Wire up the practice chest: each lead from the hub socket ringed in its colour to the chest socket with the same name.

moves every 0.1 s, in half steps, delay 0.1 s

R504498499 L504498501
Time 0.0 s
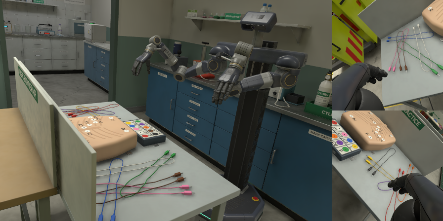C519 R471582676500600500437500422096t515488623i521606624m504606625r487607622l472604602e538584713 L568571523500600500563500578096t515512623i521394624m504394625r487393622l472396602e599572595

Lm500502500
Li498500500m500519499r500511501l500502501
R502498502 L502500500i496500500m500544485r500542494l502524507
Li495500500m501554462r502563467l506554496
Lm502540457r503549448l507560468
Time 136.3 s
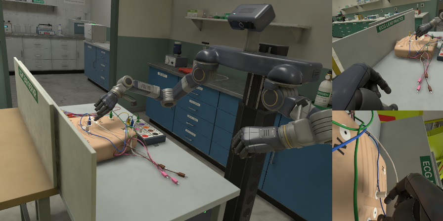C519 R433611536439577480512484402011t515529625i515566625m507544574r490541565l478539559e511600617 L562581419487585551597521491011t515472625i515435626m507457574r490459566l479461560e653572427

R574468419504518458500
R576472417502518459500e440460460
R575476415501518461500e442462452
R577480414501518463500e448468439
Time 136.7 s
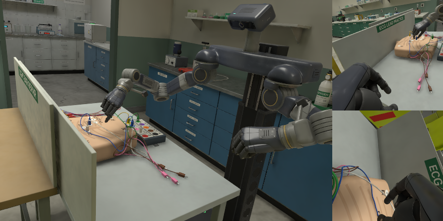C519 R447606520460591490496487401011t515529625i515566625m507544574r490541565l478539559e502594612 L562581419487585551597521491011t515472625i515435626m507457574r490459566l479461560e653572427

R577482412499518464500e454476431
R575482411498518466500e460480426
R574484409496516466500e467484423
R576486408494516469500e475488419
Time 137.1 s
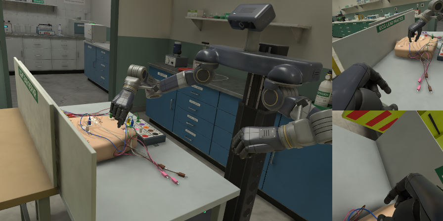C519 R467602498487599493478491403011t515529625i515566625m507544574r490541565l478539559e489587593 L562581419487585551597521491011t515472625i515435626m507457574r490459566l479461560e653572427

R577490410494516471500e482492418
R576490408494516471500e488494417
R576488408493514473500e494494416
R576490408491514473500e501498418
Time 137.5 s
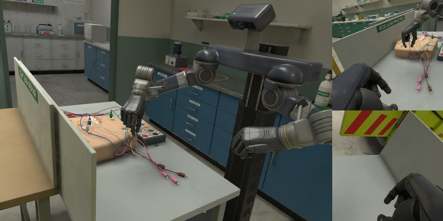C519 R484600477509599490465494406011t515529625i515566625m507544574r490541565l478539559e486585575 L562581419487585551597521491011t515472625i515435626m507457574r490459566l479461560e653572427

R576492408491516473500e509500417
R576492408491516473500e515502418
R577492410489516474500e520504423
R577492412487516474500e525506426
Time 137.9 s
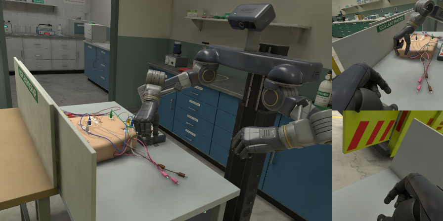C519 R499598458525595483455496411011t515529625i515566625m507544574r490541565l478539559e488584561 L562581419487585551597521491011t515472625i515435626m507457574r490459566l479461560e653572427

R575494413487516472500e529508429
R573494413485518472500e536512432
R572494415483520473500e539514438
R571494422483520473500e540514444
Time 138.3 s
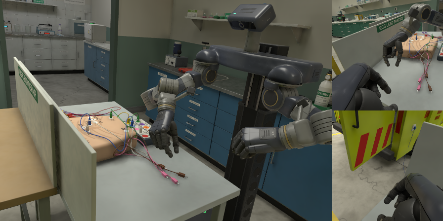C519 R519596435543585468442498418011t515529625i515566625m507544574r490541565l478539559e496587542 L562581419487585551597521491011t515472625i515435626m507457574r490459566l479461560e653572427

R563494433483518475500e540516454
R550496444484516479500e536514465
R537496458490510488500
R527496472495504495500
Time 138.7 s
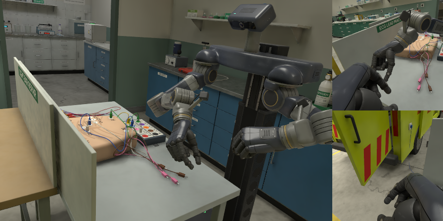C519 R532595419552572453433501426011t515529625i515566625m507544574r490541565l478539559e504589533 L562581419487585551597521491011t515472625i515435626m507457574r490459566l479461560e653572427

R514496485
hold
hold
hold
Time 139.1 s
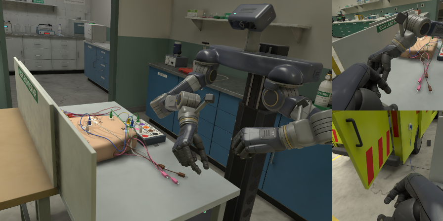C519 R534595416552571452432501427011t515529625i515566625m507544574r490541565l478539559e505588531 L562581419487585551597521491011t515472625i515435626m507457574r490459566l479461560e653572427

R501498504
hold
B498495502
B495486506
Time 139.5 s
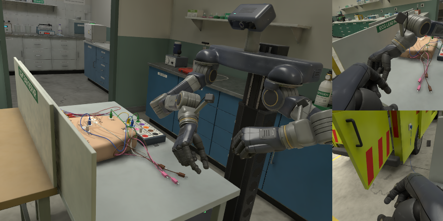C519 R534595416552571452432501427011t515529625i515566625m507544574r490541565l478539559e505588531 L562581419487585551597521491011t515472625i515435626m507457574r490459566l479461560e653572427

B492475510
B489466514
B486457518
B484450521
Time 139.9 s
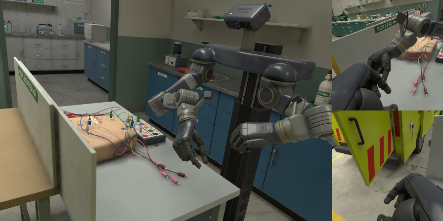C519 R535595428554571454435501424011t515529625i515566625m507544574r490541565l478539559e501588542 L563581432485585551598521495011t515472625i515435626m507457574r490459566l479461560e654572445

B482445523
B481441524
B481438526
B481437527
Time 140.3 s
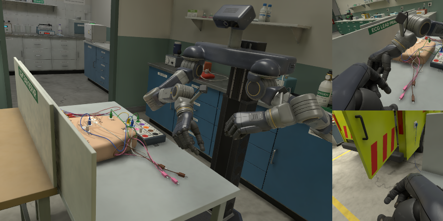C519 R536595449557571459441500419011t515529625i515566625m507544574r490541565l478539559e494588560 L563581455481585549598521502011t515472625i515435626m507457574r490459566l479461560e653572474

B480437526
B480439525
B482443524
B484449522
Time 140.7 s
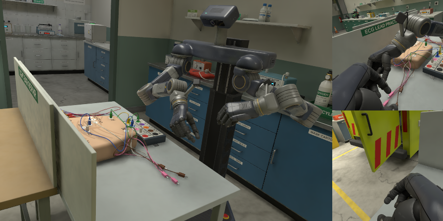C519 R535595469560571463447500415011t515529625i515566625m507544574r490541565l478539559e486588574 L562581477478585548597521509011t515472625i515435626m507457574r490459566l479461560e650572498

B486456518
B488464515
B491473512
B494482508
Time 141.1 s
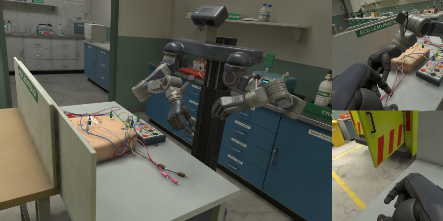C519 R533595484562570466451500413011t515529625i515566625m507544574r490541565l478539559e479588587 L560581493475585547597521514011t515472625i515435626m507457574r490459566l479461560e646572521

B497492503
hold
hold
hold
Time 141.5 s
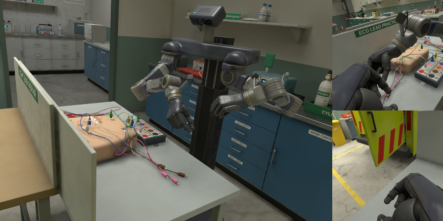C519 R533595486562571467452501412011t515529625i515566625m507544574r490541565l478539559e477588591 L560581495475585546597521515011t515472625i515435626m507457574r490459566l479461560e646572527

hold
hold
hold
hold
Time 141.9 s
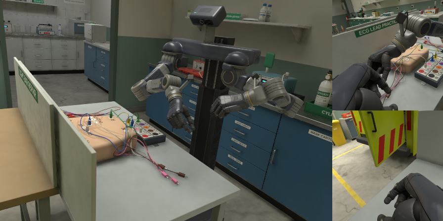C519 R533595486562571466452500412011t515529625i515566625m507544574r490541565l478539559e477588591 L559581496475585546597521515011t515472625i515435626m507457574r490459566l479461560e646572527

hold
hold
R491516504
R480538502
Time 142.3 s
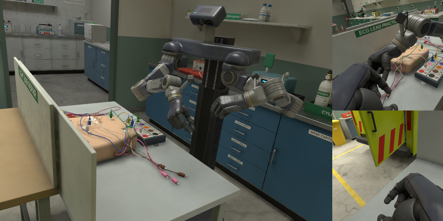C519 R533595486562571466452500412011t515529625i515566625m507544574r490541565l478539559e477588591 L560581496475585546597521515011t515472625i515435626m507457574r490459566l479461560e646572527

R469562500
R463582499
R461600497e497536529
R467608496498498500500e503532526
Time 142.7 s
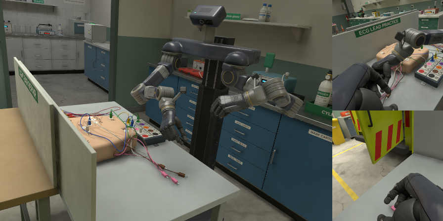C519 R525614485562571467452501412011t515529625i515566625m507544574r490541565l478539559e476597597 L559581496475585546597521515011t515472625i515435626m507457574r490459566l479461560e646572527

R479602496e511528516
R493588495
R503564495
R507542497
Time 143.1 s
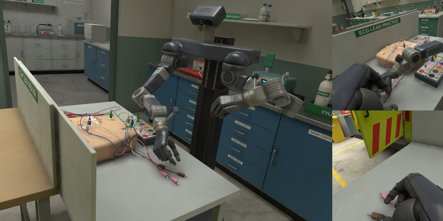C519 R522632484563570467453500412011t515529625i515566625m507544574r490541565l478539559e478601600 L559581496475585546597521515011t515472625i515435626m507457574r490459566l479461560e646572527

R506520501
hold
hold
hold
hold
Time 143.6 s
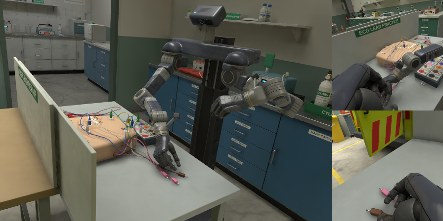C519 R523636483563570467453500412011t515529625i515566625m507544574r490541565l478539559e480603599 L559581496475585546597521515011t515472625i515435626m507457574r490459566l479461560e646572527

R506506497
R513516493
R517520493500498500500
R515520493
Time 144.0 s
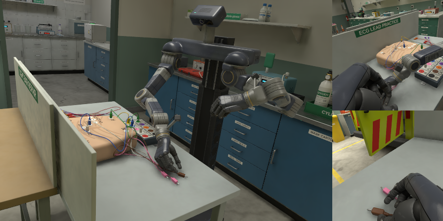C519 R526639482563571467454500411011t515529625i515566625m507544574r490541565l478539559e482602598 L560581496475585546597521515011t515472625i515435626m507457574r490459566l479461560e646572527

R513516495
R510512498
R506506501
hold
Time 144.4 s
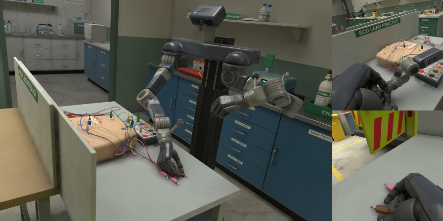C519 R528642481563571467454500411011t515529625i515566625m507544574r490541565l478539559e485602596 L559581496475585546597521515011t515472625i515435626m507457574r490459566l479461560e646572527

hold
Rt500505500i500496500
Rt500506500i500495500
Rt499507499i500495500
Rt499506499i500494500
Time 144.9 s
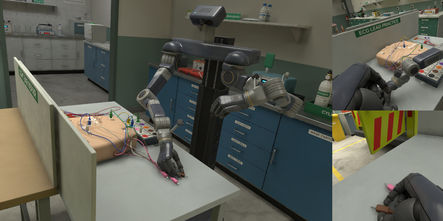C519 R528642481563571467454500411004t516534625i515561626m507544574r490541565l478539559e485602596 L560581496475585546597521515011t515472625i515435626m507457574r490459566l479461560e646572527

Rt499505500i501494500
Rt500506498i501494498
Rt501517494i503483494m500500497r500500498l501500498
Rt502525490i505475490r500500497
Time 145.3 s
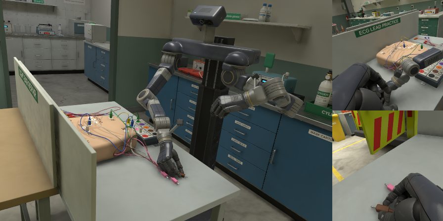C519 R528642481563571467454500411001t516536625i516559626m507544573r490541565l479539559e485602596 L559581496475585546597521515011t515472625i515435626m507457574r490459566l479461560e646572527

Rt501517494i503483494m500500497l501500497
Rt500514496i502486496m500500497r500500497
Ri502486495m500500497r500500497l500500498
Rm500500497l500500498
Rm500500497r500500497l500501498
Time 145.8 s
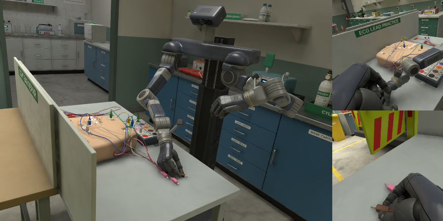C519 R528642481563571467454500411000t516536625i516559626m507544569r490541561l479539555e485602596 L559581496475585546597521515011t515472625i515435626m507457574r490459566l479461560e646572527

R501496504
R504480509m500500497r500501497l500501498
R508456519
R515436536m500500497r499501498l500501498e478502514
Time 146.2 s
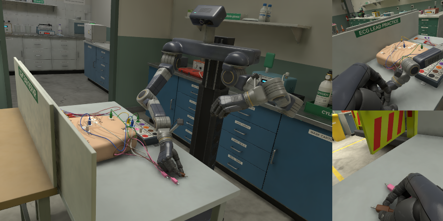C519 R528641481563571467454500411000t515536625i516559626m507544566r491541558l479540553e484603597 L559581496475585546597521515011t515472625i515435626m507457574r490459566l479461560e646572527

R519422549503496504500t502516495i503485495m500501498r499501499
R512410553507484515500t502519493i503482493l500501499
R501402549511472526500t502521492i504480492r500501499
R483396542512466532500t502523491i504477490r500501499
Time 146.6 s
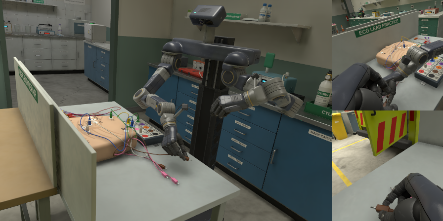C519 R531625490561574471458500409001t515536625i516559626m507545563r490542556l478542551e478601600 L560581496475585546597521515011t515472625i515435626m507457574r490459566l479461560e646572527

R466394535511466535500t502525490i504475489e455410468
R453396531509466535500t504527489i503472487
R443400533508466533500
R432412539506466533500i505473487
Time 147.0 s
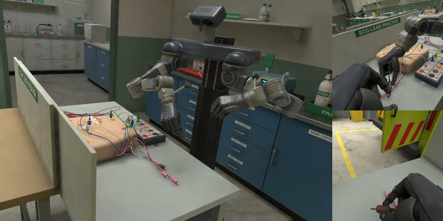C519 R524603498544589491481499402000t513537625i516558626m507545563r490543556l478542551e469584594 L559581496475585546597521515011t515472625i515435626m507457574r490459566l479461560e646572527

R425428543502466534500
R415442547500468533500e460452524
R408456552498470531500e456462535
R402468555496470531500t505525490i503476489e455472543
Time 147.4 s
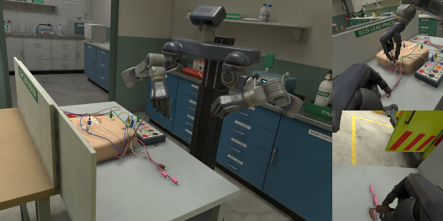C519 R504586509518598501508500400000t514537625i517558626m507545563r490543556l478542551e458569599 L560581496475585546597521515011t515472625i515435626m507457574r490459566l479461560e646572527

R401476557495470529500t505523491i503478491
R399484558495472527500t505515495i501485494m500500499
R397492560493474526500t505514496i501486495
R395498560491474526500i502486495e463508572
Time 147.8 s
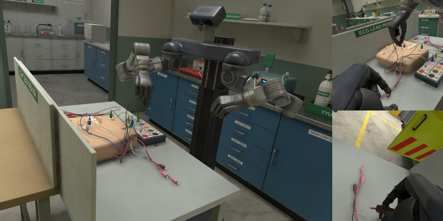C519 R484582520498600500527500404000t515536625i516559626m507545563r490543556l478542551e451568608 L559581496475585546597521515011t515472625i515435626m507457574r490459566l479461560e646572527

R395500560489474527500t501514495e467510575
R398502562489472527500e476520576
R400506562487470527500e482524577
R401510559483468530500e488530578
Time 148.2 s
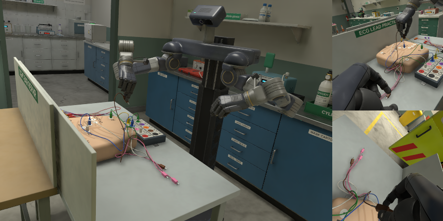C519 R460582532480597489546500411001t517536625i516559626m507545562r490543556l478542551e444571625 L559581496475585546597521515011t515472625i515435626m507457574r490459566l479461560e646572527

R405512559479466530500e496540578
R411520557473462531500e507552578
R419532554471458532500
R431558546469460530500
